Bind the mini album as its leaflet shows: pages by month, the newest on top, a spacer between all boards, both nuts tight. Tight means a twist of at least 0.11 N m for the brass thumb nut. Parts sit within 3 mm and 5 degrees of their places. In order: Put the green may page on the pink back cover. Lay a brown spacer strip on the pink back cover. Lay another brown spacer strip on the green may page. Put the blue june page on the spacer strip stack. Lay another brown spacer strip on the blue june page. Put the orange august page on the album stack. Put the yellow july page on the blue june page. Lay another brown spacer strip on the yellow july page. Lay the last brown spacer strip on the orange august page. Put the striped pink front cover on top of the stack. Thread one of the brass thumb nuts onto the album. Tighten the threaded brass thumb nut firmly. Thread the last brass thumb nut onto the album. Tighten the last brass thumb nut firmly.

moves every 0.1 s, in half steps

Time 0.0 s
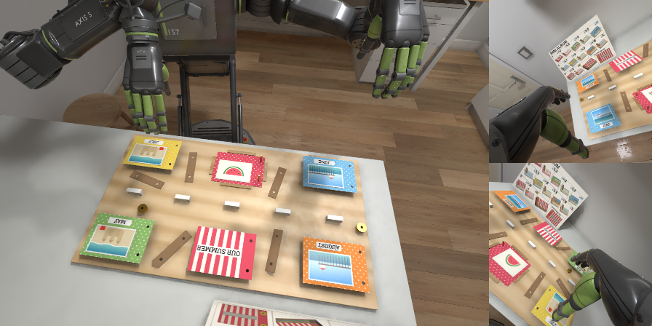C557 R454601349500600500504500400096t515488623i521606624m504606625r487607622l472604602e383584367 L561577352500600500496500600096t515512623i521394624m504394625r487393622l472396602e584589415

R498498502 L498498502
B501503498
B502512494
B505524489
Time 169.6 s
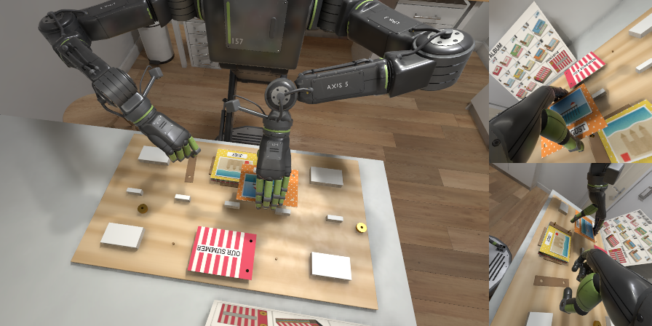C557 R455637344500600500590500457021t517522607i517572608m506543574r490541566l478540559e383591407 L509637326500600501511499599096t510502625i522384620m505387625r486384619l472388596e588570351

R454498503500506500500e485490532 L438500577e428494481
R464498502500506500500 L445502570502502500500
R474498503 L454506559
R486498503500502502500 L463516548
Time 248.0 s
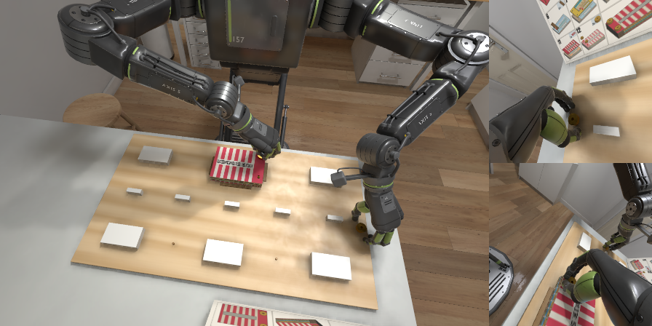C557 R513645351499600501598501478005t520539622i522554622m506564625r490540560l479539554e421571369 L575652297500600500463500593040t515481624i524426625m506426625r490460566l478461560e621581371

R496500496500554500500t495518492i500495499m498482493l500501498
R496500496500556500500t493514494i500497500m500484494r500501498l500501498
R496500496498558500500t492511495i500499500m501484494
R498500496498566500500t491509496i500501500m499486494r499501498l500501499e511526491
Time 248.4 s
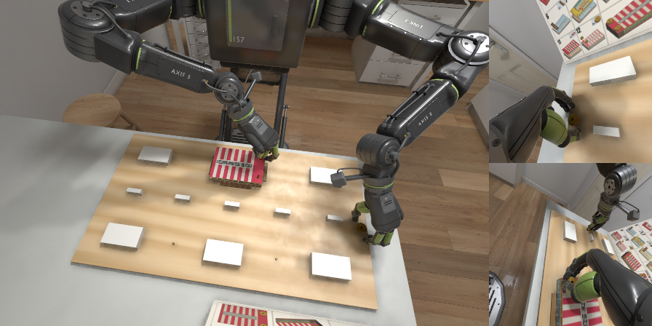C557 R514645351500600501580500440005t519539622i523552623m506565626r490541557l479540552e422568369 L575652297500600500463500593040t515481624i524426625m506426625r490460566l478461560e621581371

R497500492498582502500t491506498i500503501m500486495r499501499l500501499
R495500490498596502500t493505498i501505502m499487495
R493500489498606502500t495505499i500501501r500502499e576526472
R489502487500612504500t503508498m498488496e596520474
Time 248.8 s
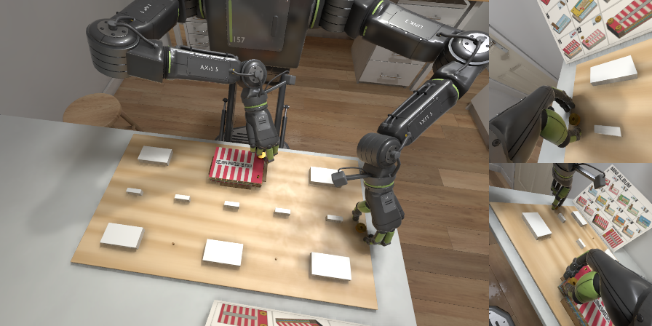C557 R516645350502600501521501402009t511536623i523556624m509565627r490542556l478541551e433575364 L575652297500600500463500593040t515481624i524426625m506426625r490460566l478461560e621581371

R485502488500616504500t504509498m497487496e600526479
R481502494499600506500t504506498e585528487
R480500502499556506500t500492503i501505502m498498499r500498507l501498506e550516495
Re516506498
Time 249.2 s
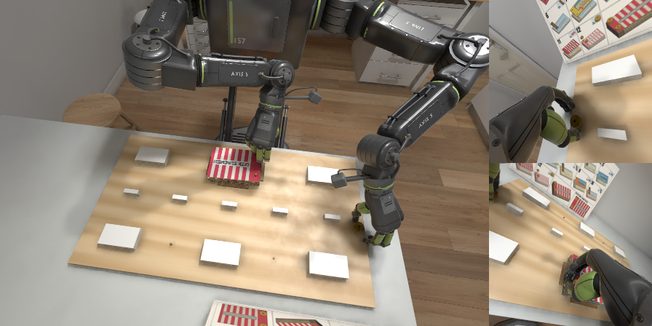C557 R515645348501600500465500406004t515539623i523557625m507559625r490541560l479540554e449579361 L575652297500600500463500593040t515481624i524426625m506426625r490460566l478461560e621581371

R500496504500488498500m499503501
R508496503i500501500m498499500
Rr500500502l500500502
Rm499497499r500500502
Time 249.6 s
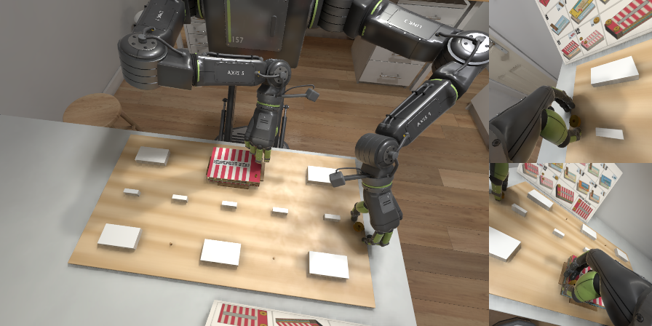C557 R515645348502600500471501404011t515534625i524559625m505562626r490541564l479539558e448579361 L574652297500600500463500593040t515481624i524426625m506426625r490460566l478461560e621581371

Rr500500502l500500502
Rt500489500i500512500m500509498
R498496502t500487500i500513500m500513498r500499501
Rm501513499r500499501
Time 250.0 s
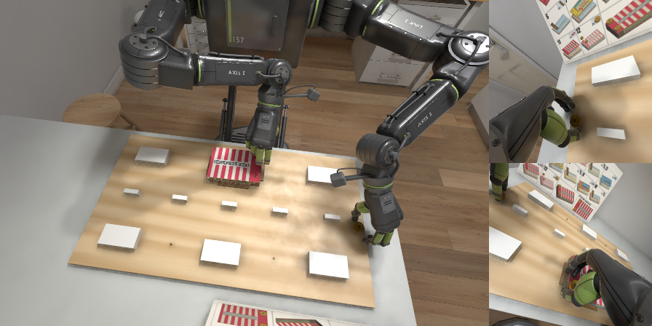C557 R516644348502600500471501404031t515524625i524570625m505571624r490540565l479539559e448579361 L574652297500600500463500593040t515481624i524426625m506426625r490460566l478461560e621581371

R498496502m501505501
Rm501500501
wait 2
Rm500499500
R498496502
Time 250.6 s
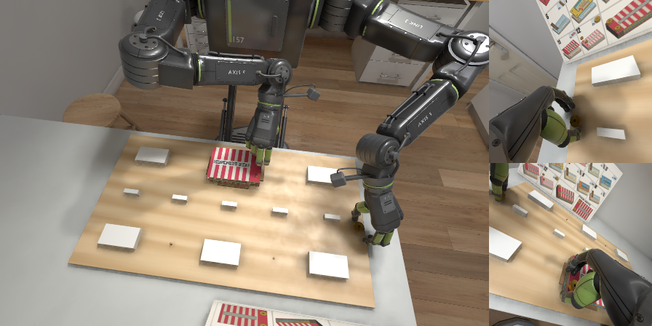C557 R516644348502600500471501404036t515521625i524572625m506573625r490540566l479539559e448579361 L574652297500600500463500593040t515481624i524426625m506426625r490460566l478461560e621581371

hold
hold
hold
R478504504498500502500
R462506506498498504500
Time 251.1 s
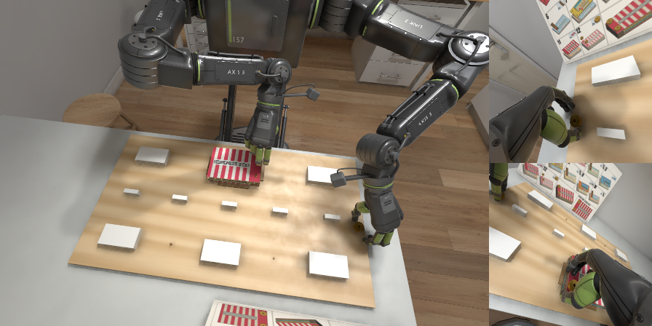C557 R514644349501600500471500404036t515521625i524572625m506572625r490540566l479539559e447579361 L575652297500600500463500593040t515481624i524426625m506426625r490460566l478461560e621581371

R472504505500484502500
R490500503500464500500e464488506
R498498502500434500500e443476512
R500498502500408500500
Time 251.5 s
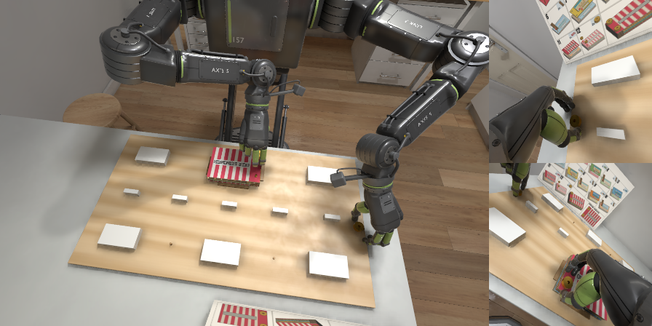C557 R511645349500600500500500400036t515521625i524572625m506572625r490540566l479539559e437576363 L574652297500600500463500593040t515481624i524426625m506426625r490460566l478461560e621581371

R498498502500398498500e415478529
R498498502500400498500
R498496502500406498500
R498498502502414498500e470460519
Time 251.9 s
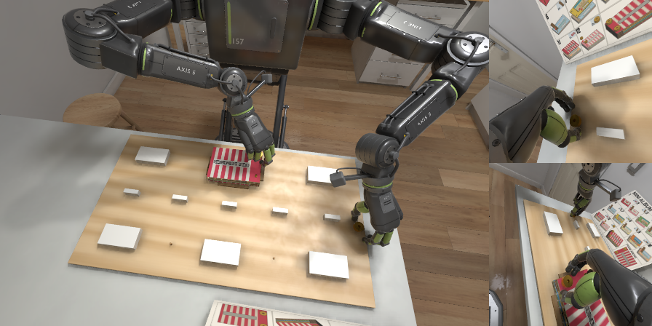C557 R510645349499600500568501427036t515521625i524572625m506572625r490540566l479539559e422571369 L574652297500600500463500593040t515481624i524426625m506426625r490460566l478461560e621582371

R500498502502432498500e497448510
R500496500500448498500e515448505
R498498500500456498500
R498496498500458498500e498502500
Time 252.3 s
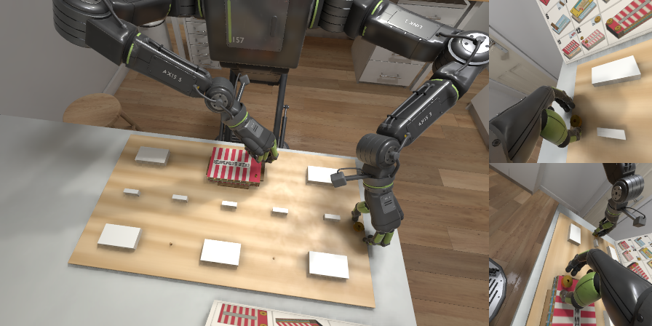C557 R511645349500600501593501464036t515521625i524572625m506572625r490540566l479539559e423560371 L575652297500600500463500593040t515481624i524426625m506426625r490460566l478461560e621581371

R498496500500456498500e476556499
R498498502500452498500e470586497
R498498502500450500500e481594496
R500498502498438500500e501590492
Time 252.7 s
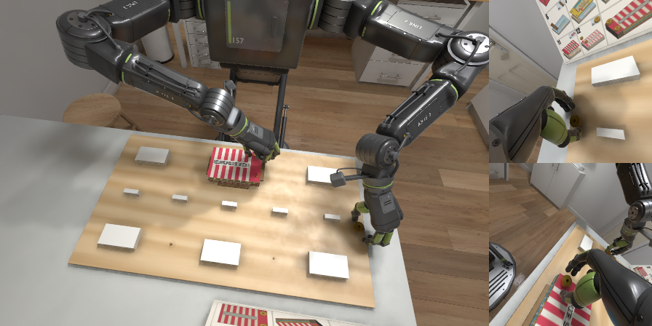C557 R511645349500600501600500498036t515521625i524572625m506572625r490540566l479539559e418576370 L574652297500600500463500593040t515481624i524426625m506426625r490460566l478461560e621581371

R498500502500426500500
R500498502500416500500
R500498502500410500500e568530475
R498498502500402500500
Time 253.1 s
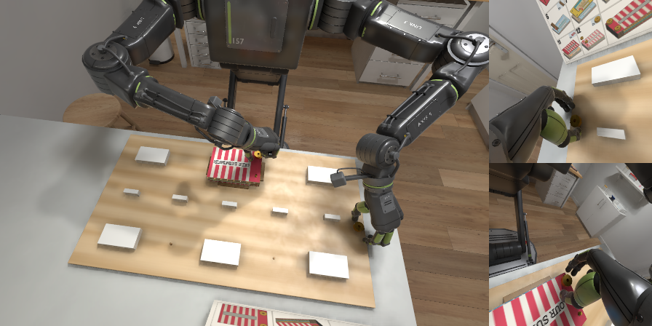C557 R511645349500600501583500556036t515521625i524572625m506572625r490540566l479539559e427588366 L575652297500600500463500593040t515481624i524426625m506426625r490460566l478461560e621581371

R498498502498396500500e596506474
R498500504498394500500e598496480
R498498502498398500500e599480484
R498500500500434502500
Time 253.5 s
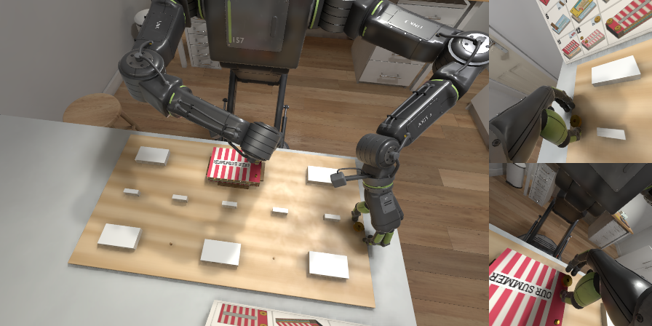C557 R511645349501600501519499598036t515521625i524572625m506572625r490540566l479539559e447587362 L575652297500600500463500593040t515481624i524426625m506426625r490460566l478461560e621581371

R496498500498476502500
hold
hold
R498500502t500506500i500495500m500495500
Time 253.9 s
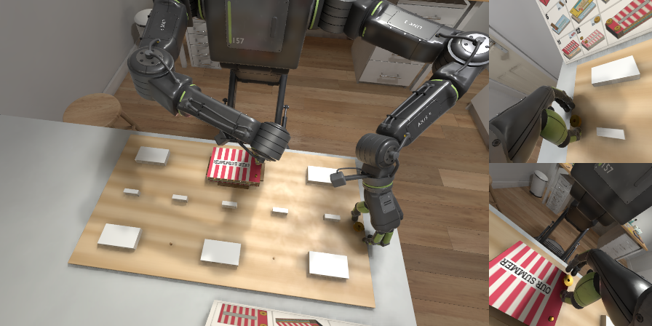C557 R510645349500600500508500600036t515521625i524572625m506572625r490540566l479539559e450587361 L574652297500600500463500593040t515481624i524426625m506426625r490460566l478461560e621581371

Rt500513500i500488500m500488500
Rt500513500i500488500m500488500
R498500502498506500500t500505499i500498499m500498499
R498500502498544500500t502514495i499495497m500496497r500500498l500500499
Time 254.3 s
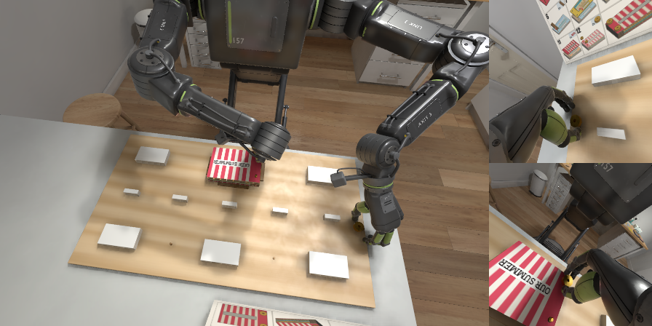C557 R511645349499600500510500600019t515530625i524564626m506563626r490540566l479539559e450587361 L575652297500600500463500593040t515481624i524426625m506426625r490460566l478461560e621581371

R498500500500584500500t503526489i498489495m499490494r500500497l501500497e427504510
R496500502500602498500t505532485i498484494m499485493
R498498504500604498500t505530487r500500497l501501497e406492522
R498498504500600498500t505530487i497482494m499485494r500500497
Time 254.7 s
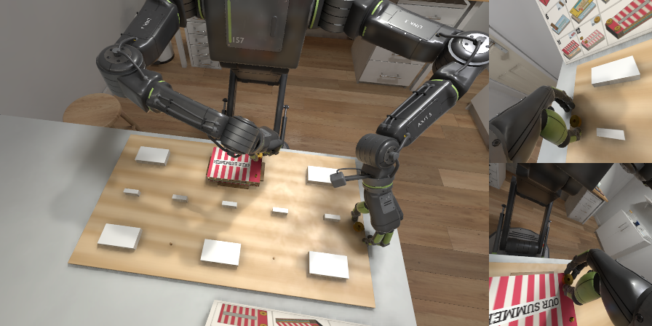C557 R510646349499600500572501569015t514533623i525564624m506562624r490540563l479540556e431586365 L574652297500600500463500593040t515481624i524426625m506426625r490460566l478461560e621581371

R500498504500594500500l500500498
R500498502500588500500t506530486i496484494r500500497l500500498e448462522 Le500502498
R500498502500580498500t506531486m500487494l500500498
R500498502500568498500e483434512
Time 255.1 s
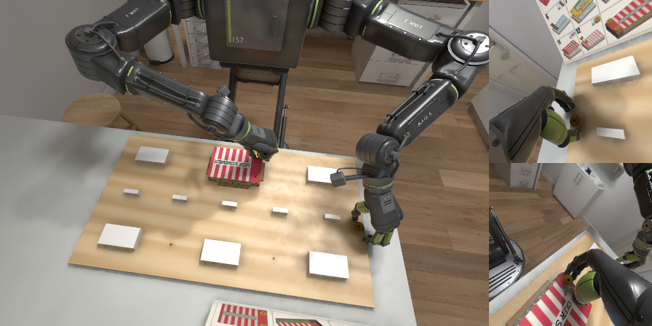C557 R510646349499600500600501509015t513533624i523563625m505561624r490540559l479540554e419578369 L574652297500600500463500593040t515481624i524426625m506426625r490460566l478461560e621581371

R498498502500558500500r500501498l500501498e507424505
R498498500500550500500
R500498502500532498500e514454503
Rr500501499l500501499
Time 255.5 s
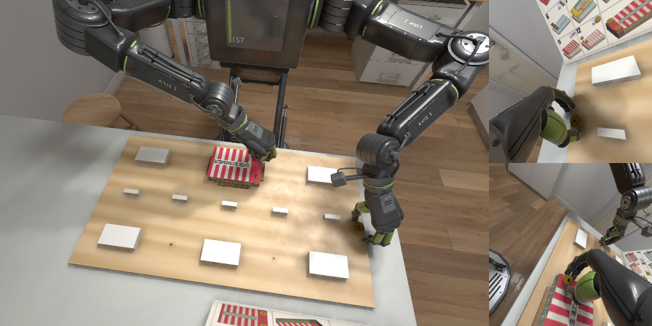C557 R511646349500600500597500474015t512533624i523563624m505562624r490541557l478541552e421565370 L575652297500600500463500593040t515481624i524426625m506426625r490460566l478461560e621581371

hold
hold
R498498502500522502500t508531485r499501499e496506500
R498498504500542502500e490530499
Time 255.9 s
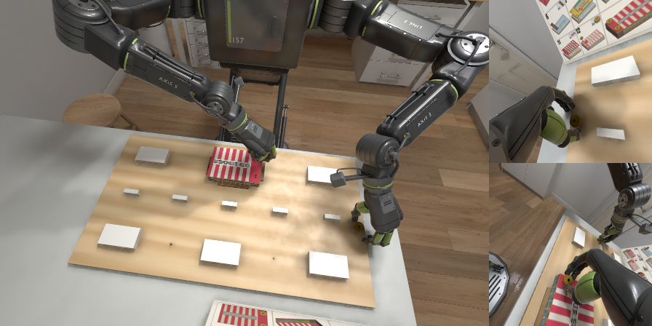C557 R510646349499600500595501468015t512533624i523563625m505562624r490542557l478542551e421564371 L574652297500600500463500593040t515481624i524426625m506426625r490460566l478461560e621581371

R500498504500550500500e484556498
R500498502500562500500e485570495
R500498502500576500500
R500496500500564498500
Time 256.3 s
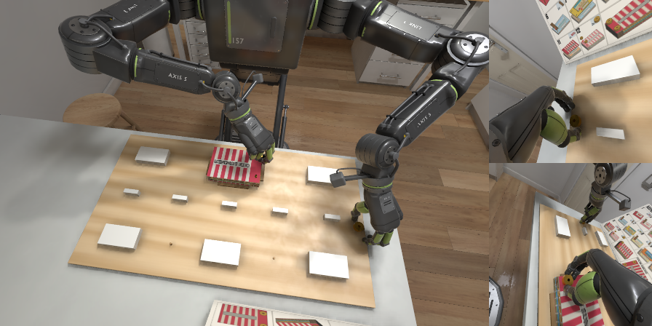C557 R510646349500600501570501429014t512533623i523563624m505562624r490542556l478542551e419577369 L574652297500600500463500593040t515481624i524426625m506426625r490460566l478461560e621582371

R500496500498532498500t509531486i498484494r500501500
hold
R500496500
hold
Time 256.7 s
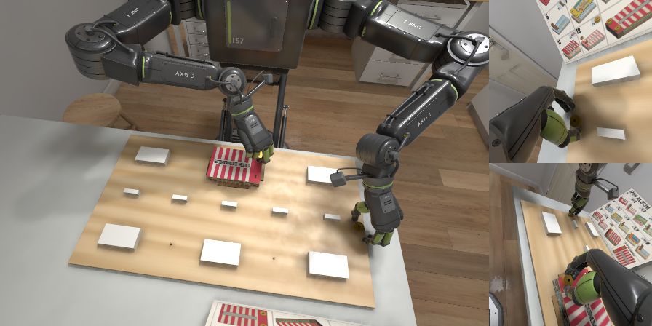C557 R510645349501600500560500420015t512533623i523563624m505562624r490543556l478542551e421579369 L574652297500600500463500593040t515481624i524426625m506426625r490460566l478461560e621581371

R500496500500516502500
R500496500502540502500
R500496500500558502500t510531486
R500496500500566502500e554510478
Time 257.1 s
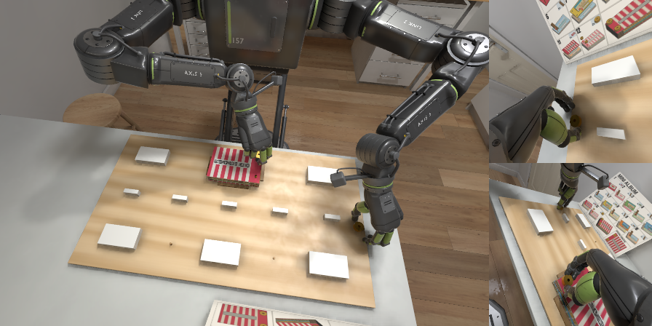C557 R510645349500600501537501407014t511533623i523562624m505562624r490543556l478542551e426581366 L574652297500600500463500593040t515481624i524426625m506426625r490460566l478461560e621581371

R500496500500550500500
R498496500500524500500t513531486i497484494
R498496500
R498496500500502502500t515531486
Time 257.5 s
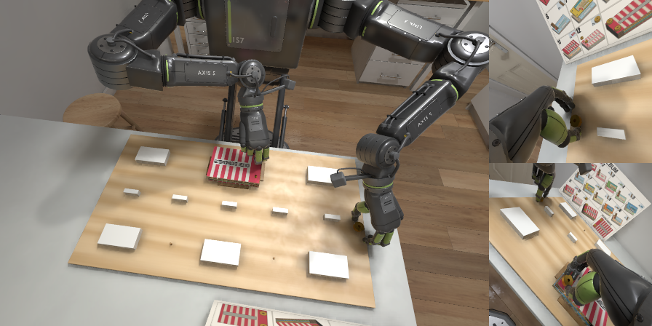C557 R510645349501600501515501401013t509533623i524562624m505561624r490543556l478542551e431582365 L575652297500600500463500593040t515481624i524426625m506426625r490460566l478461560e621581371

hold
hold
hold
Rt515532485
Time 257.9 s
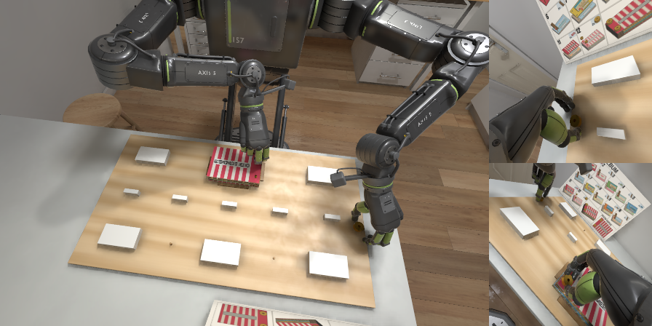C557 R510645349500600501515501401014t510533623i524562624m505561624r490543556l478542551e431582365 L574652297500600500463500593040t515481624i524426625m506426625r490460566l478461560e621581371

hold
hold
hold
Rt512524490i498487495m500491496
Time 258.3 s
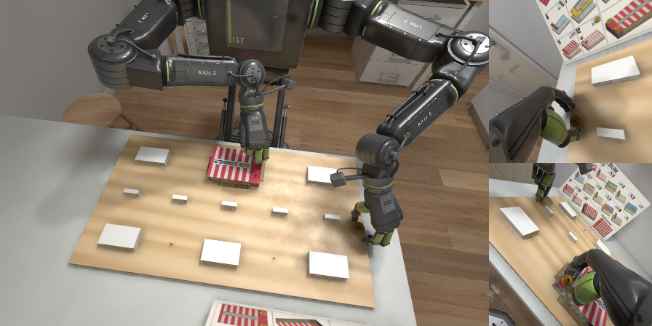C557 R510645349500600501515501401014t511533623i524562625m505561624r490543556l478542551e431582365 L574652297500600500463500593040t515481624i524426625m506426625r490460566l478461560e621581371

R500496500t504509498i499496499m500497499
Rt500499500i500501500m500501500
R500494500t500497500i500503500m500503500
Rt500496500i500505500m500505500
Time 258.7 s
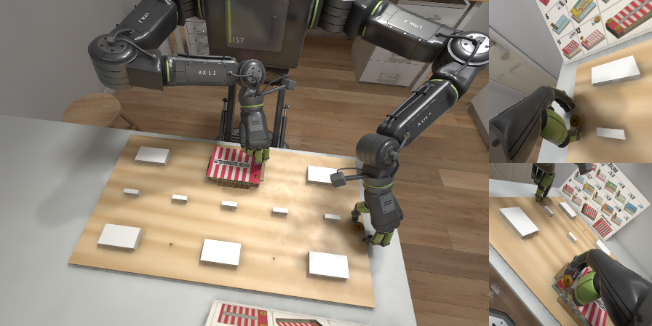C557 R510645349500600501515501401019t510530624i524564625m505562624r490543556l478542551e432582364 L574652297500600500463500593040t515481624i524426625m506426625r490460566l478461560e621581371

Rt503490500i500510500m501511500r500499502l501498502
Rt505490501i500506501m501508501r500498506l500499502
Rt504493501i500504501r500499504l501498505
Rt502499501l500499504
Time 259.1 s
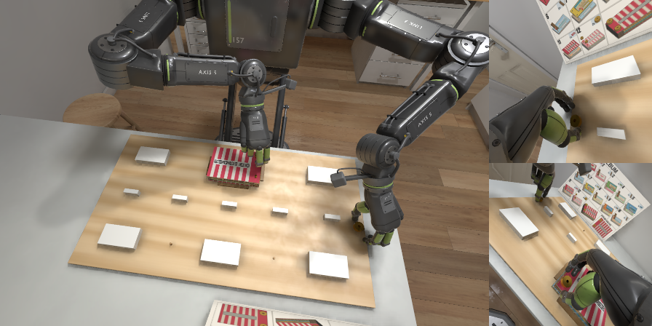C557 R511645349500600501515501401037t514520624i524572625m506572625r490541561l478540554e432582364 L575652297500600500463500593040t515481624i524426625m506426625r490460566l478461560e621581371

Rr500500502
Rt500502500l500500502
Rr500500502
Rr500500502l501500502
Rr500500502
R498496502r500500502
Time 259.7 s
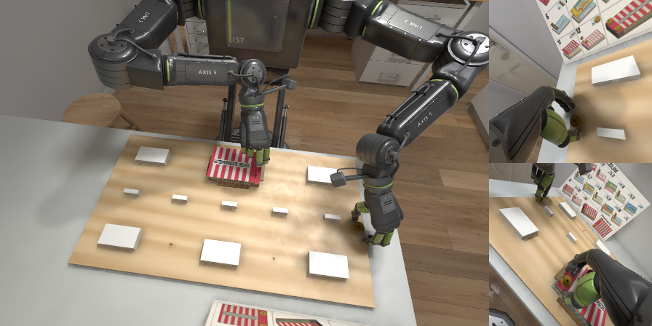C557 R511645349500600501515501401036t515521625i524572626m506572625r490541564l479539558e432582364 L574652297500600500463500593040t515481624i524426625m506426625r490460566l478461560e621581371

R498490502l500500501 L496498502
R496484502r500499501 L492498505
R490472501r500499501 L492498505500498500500
R480462500500498500500 L492498505
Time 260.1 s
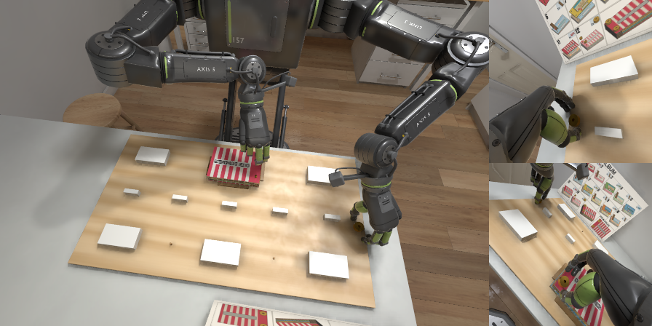C557 R510641349500600501515501401036t515521625i524572626m506572625r490540566l478539559e431580365 L574652298500600500462500593040t515481624i524426625m506426625r490460566l478461560e620581371

R456466499e456472519
R431478497500496500500e431478531 Le500498496
R413488495500494500500e410488546
R405492492
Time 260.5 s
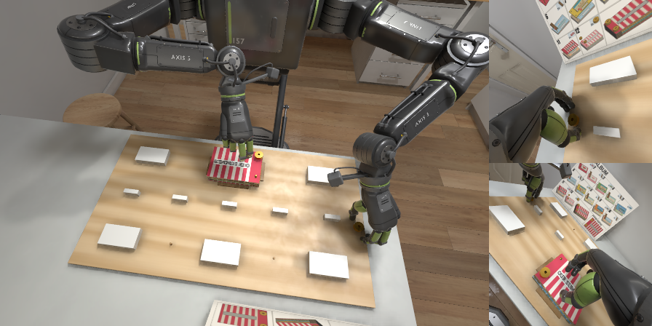C557 R496636348500600500518500402036t515521625i524572626m506572625r490540566l479539559e415575372 L573652298500600500462500593040t515481624i524426625m506426625r490460566l478461560e620581370

R405496494500496500500
R407492494500494500500
R411494493500494500500e421496575
R417494495e435496571
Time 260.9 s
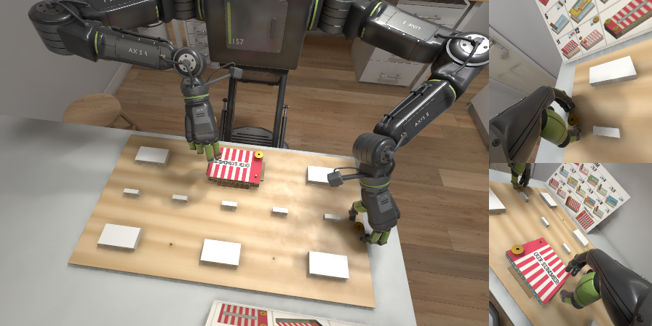C557 R475635346500600501521501402036t515521625i524572626m506572625r490540566l479539559e396575387 L573652298500600500462500593040t515481624i524426625m506426625r490460566l478461560e620581371

R425496496500498500500e449500566
R435498497500496500500e456502561
R445496496
R451494495
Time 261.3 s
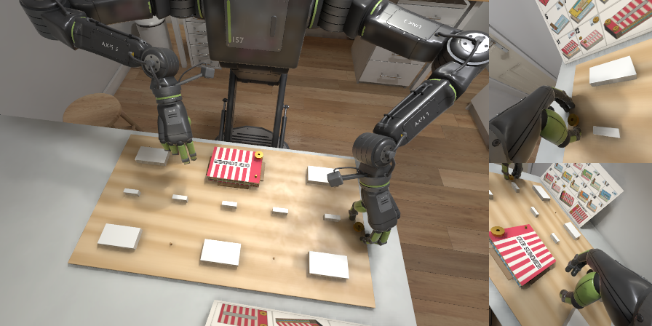C557 R461635345500600500524500403036t515521625i524572626m506572625r490540566l479539559e386575401 L573652298500600500462500593040t515481624i524426625m506426625r490460566l478461560e620581370

R462496498500498500500
R472496499
R484498502
hold
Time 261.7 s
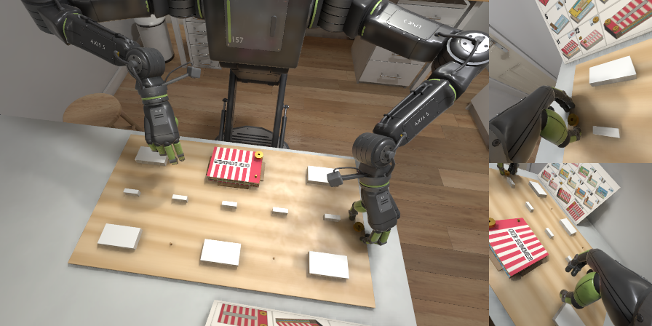C557 R454634344500600500525500403036t515521625i524572626m506572625r490540566l479539559e383576407 L573652298500600500462500593040t515481624i524426625m506426625r490460566l478461560e620581370

hold
hold
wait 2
R502498500 L502498502
hold
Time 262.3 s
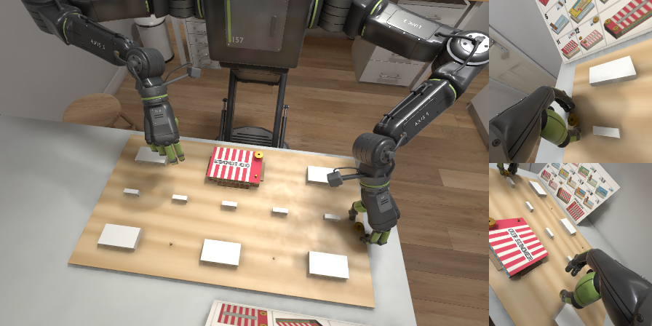C557 R454634344500600500525500403036t515521625i524572626m506572625r490540566l479539559e383576407 L573652298500600500462500593040t515481624i524426625m506426625r490460566l478461560e620581370

hold
hold
R500498502 Lt500489500i500512500m500511500
hold
